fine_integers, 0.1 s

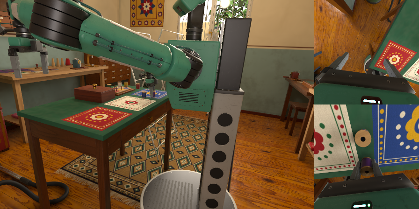R 321 -353 814, -13 2 -99, -16 -99 0, 32. L 619 352 1040, 0 0 -100, 0 -100 0, 110. Base. Camera 25 936 1148, 19 -94 -29, -98 -21 4
32083,-35297,81364,-31113,2555,2115,3164,61945,35181,103979,31405,9,-38,11000,0,0,0

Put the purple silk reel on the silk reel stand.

32272,-35331,84586,-31111,2559,2134,2565,61909,35196,103995,31400,9,-36,11000,-7,1,3
